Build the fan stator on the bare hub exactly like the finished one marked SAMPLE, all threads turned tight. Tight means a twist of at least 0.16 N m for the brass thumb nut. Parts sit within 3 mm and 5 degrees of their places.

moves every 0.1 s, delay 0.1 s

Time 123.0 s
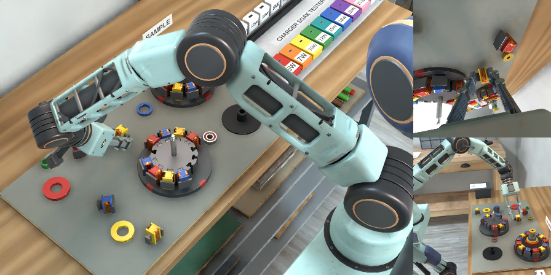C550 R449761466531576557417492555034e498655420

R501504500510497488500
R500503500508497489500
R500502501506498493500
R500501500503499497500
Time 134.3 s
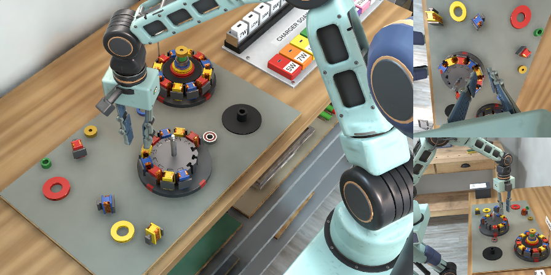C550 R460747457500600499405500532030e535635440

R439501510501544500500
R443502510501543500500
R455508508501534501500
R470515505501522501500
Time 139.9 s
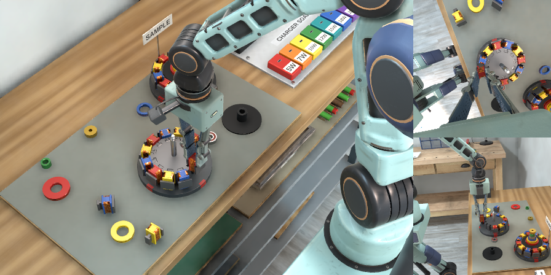C550 R492745444501600499424501565019e553618417

R500499502502499502500
R501499502502500502500
R501500501501500501500
R500502500
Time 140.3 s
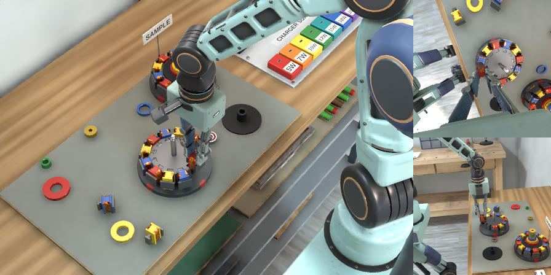C550 R493745444498600501424498565019e554617416

R499504500
R499505500
R500505500
R500505500
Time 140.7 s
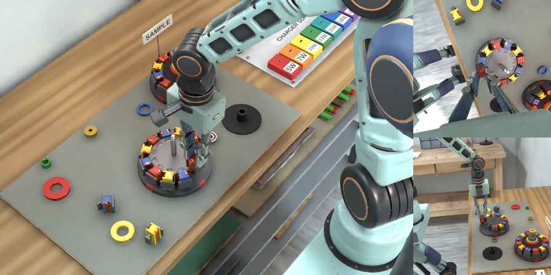C550 R492747444498600501424498564019e553618417

R501506500
R500506500
R500505500
R500505500
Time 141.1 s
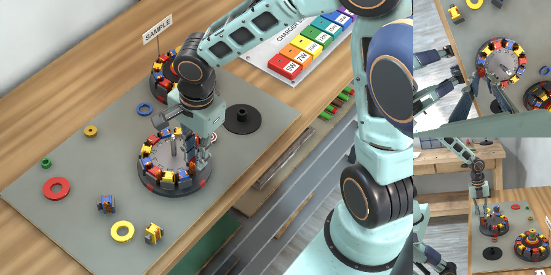C550 R493749444498600501424498564019e552618418

R500506500
R500506500
R500505500
R500505500
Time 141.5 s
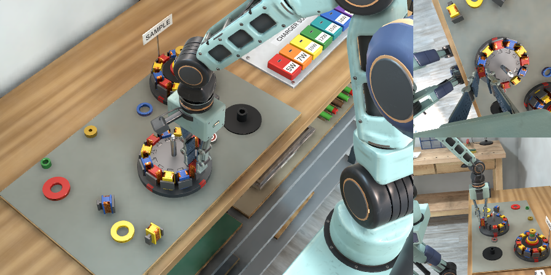C550 R493752444498600501423498564019e551619420

R500506500
R500506500
hold
hold
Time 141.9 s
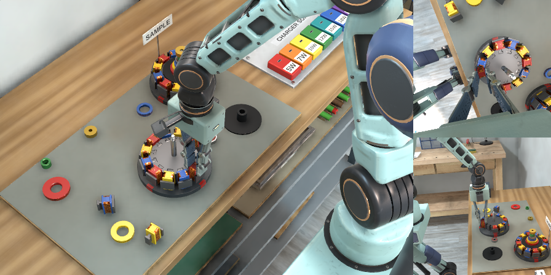C550 R493754444498600501423498564019e550620422

R500501500500500500511
hold
hold
hold
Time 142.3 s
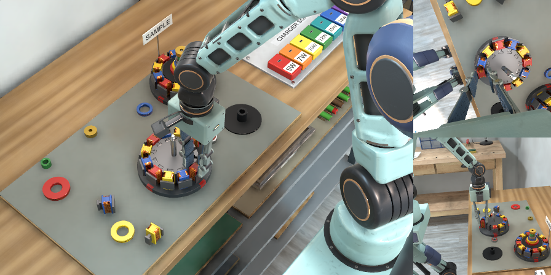C550 R493754444498600501423498564030e550620422

hold
hold
R500492500
R499484498500502500500
R496485493500508500500
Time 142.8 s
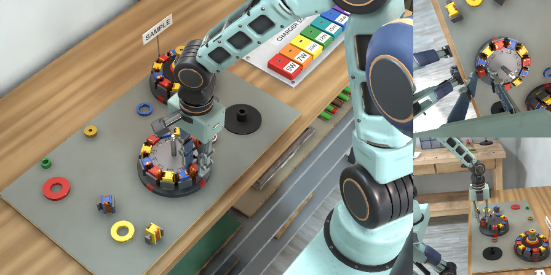C550 R492752444498600501424498565030e550620421

R492492487500516500500
R487497479500525500500
R483499471499534500500
R480500466499539499500
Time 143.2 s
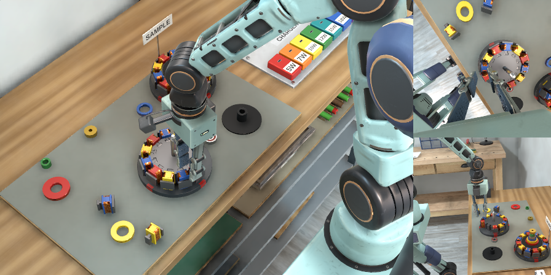C550 R488749437499600502446498584030e550618416

R479500465499541499500
R479500464499542500500
R479500464498543500500
R480500466498541500500
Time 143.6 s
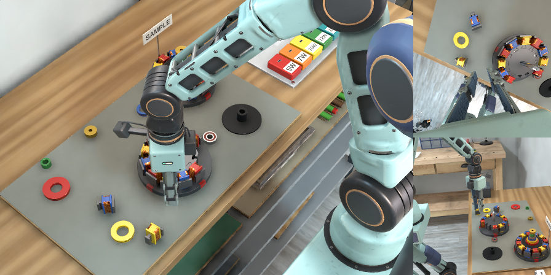C550 R479749422501600501504499600030e543619412

R482501470499536500500e488504495
R486503476499528501500
R491506484499519501500
R496508493500510500500
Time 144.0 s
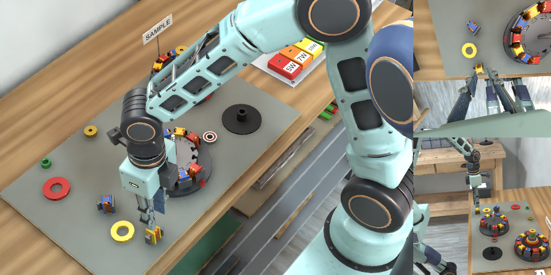C550 R472750410501600500549500587030e538621409

R498510498
R499507500
R500502500
hold
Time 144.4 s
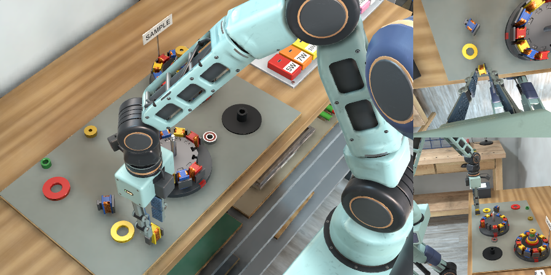C550 R472753409501600500554500584030e534622409

hold
hold
R500505501
R499509501500501501500
R499511501
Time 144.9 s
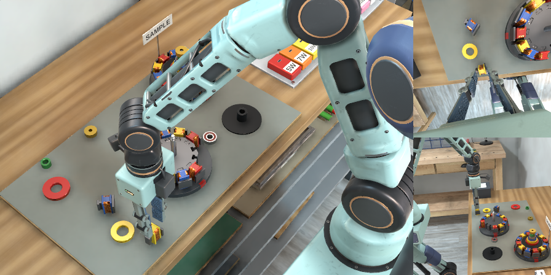C550 R472753409501600500554500584030e534622409

R500509500
R500506500
hold
hold
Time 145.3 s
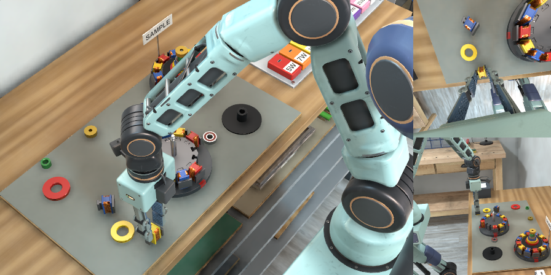C550 R471757409500600500555500584030e532623410

R500500500500500500470
hold
hold
hold
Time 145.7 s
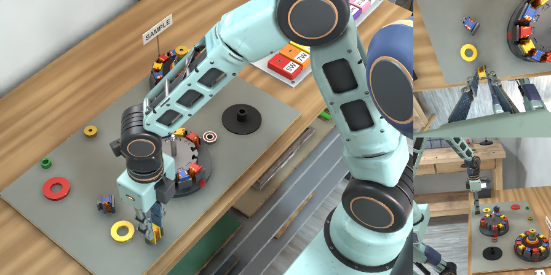C550 R471757409500600500555500584020e532623410

hold
hold
hold
hold
R501495501500501500500
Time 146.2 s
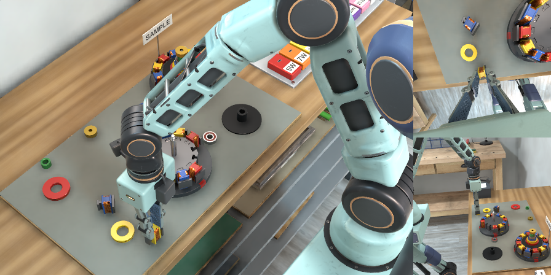C550 R471757409500600500555500584019e532623410

R502489503500502500500
R505480508500506500500
R508473513500510500500
R511471518500514500500
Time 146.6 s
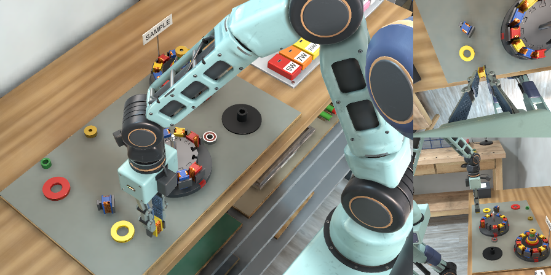C550 R473751412500600500560500580019e535621409

R512473521500517500500
R513482522500518499500
R513490523500518499500
R513496523500518500500
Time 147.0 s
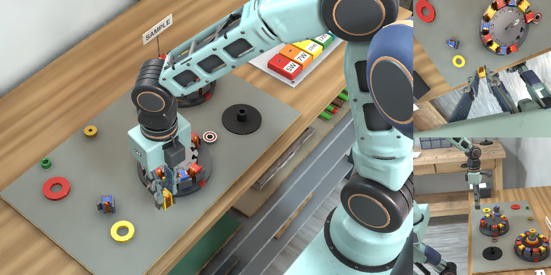C550 R478742420500600500578500562019e545617406

R514499523500519500500
R514500522500518499500
R513500523501518499500
R513500523501518500500
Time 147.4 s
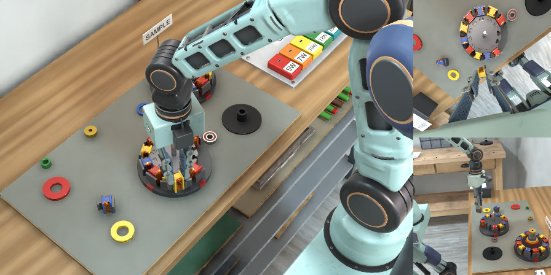C550 R484741430500600499592500539019e548617406

R513500523500518500500
R513500523500518500500
R513500522500518499500
R514499522501518499500
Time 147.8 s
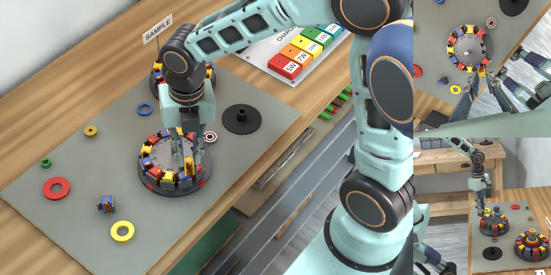C550 R490741440500600499599500512019e550617407

R513500522501517500500
R511500519500515500500
R509501515500512500500
R505505509500508500500
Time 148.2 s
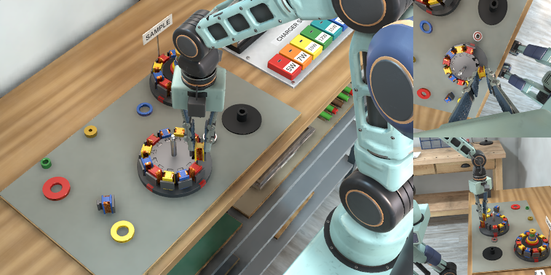C550 R495741449500600499599500487019e551617409

R502509504500504500500
R501509502
R500507501
hold
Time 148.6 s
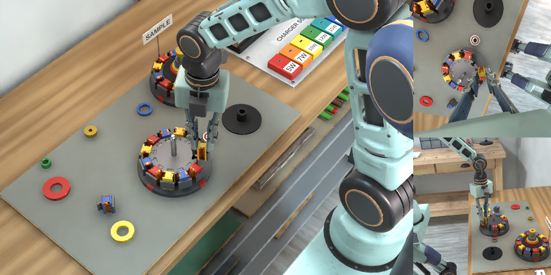C550 R496745451500600499598500482019e549617411

hold
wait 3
R500501500
R499502500501500500500
R499503500501500501500
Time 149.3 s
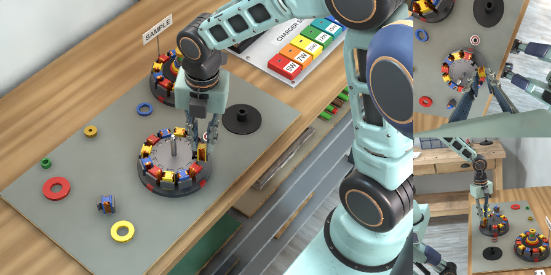C550 R496745451500600499598500482019e549618411

R500504500
R500505500
R500506500
R500506500
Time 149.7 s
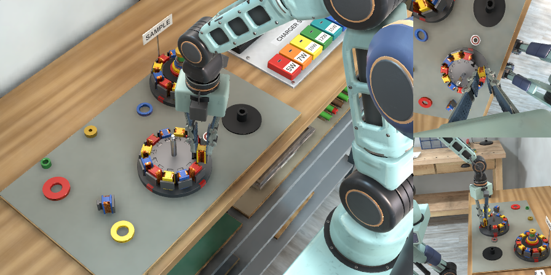C550 R496747451499600500598501482019e548618412

R500505500
R500505500
R500505500
R500505500
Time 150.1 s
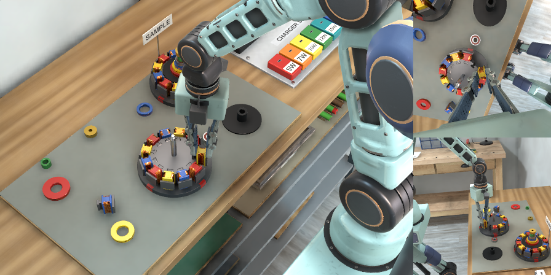C550 R496750451499600500598501482019e547618413

R500505500
R500505500
R500505500
R500506500
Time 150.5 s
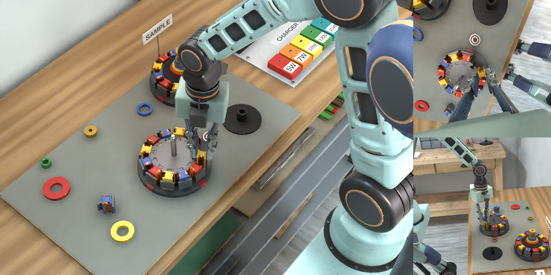C550 R496752451499600500598501482019e546619414

R500506500
R500504500
hold
hold
